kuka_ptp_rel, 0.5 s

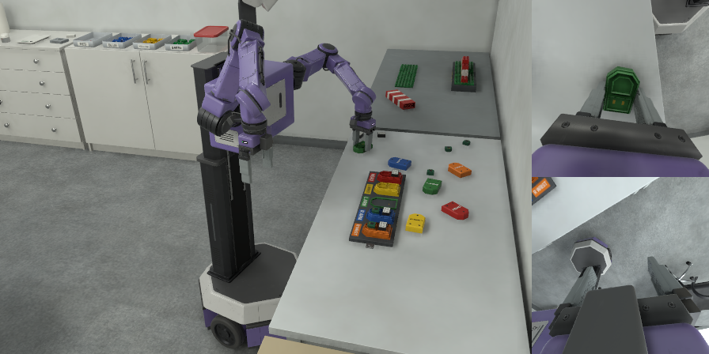R joints 162 -17 -49 111 50 -84 -31, 372 -445 1069, 0 0 -100, 0 -100 0, 94. L joints 72 96 89 134 52 90 -90, 335 355 799, 0 0 -100, -97 22 0, 51. Torso joints 682. Base. Camera 1151 -1521 1778, -50 72 -48, 83 55 -5

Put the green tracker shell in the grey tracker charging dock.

R: PTP_REL {A1 -0.09, A2 0.11, A3 -0.01, A4 -0.10, A5 -0.01, A6 0.02, A7 -0.01}
L: PTP_REL {A1 4.24, A2 -2.41, A3 4.47, A4 1.15, A5 1.47, A6 9.18, A7 -4.10}
L: GRIP(41.0)
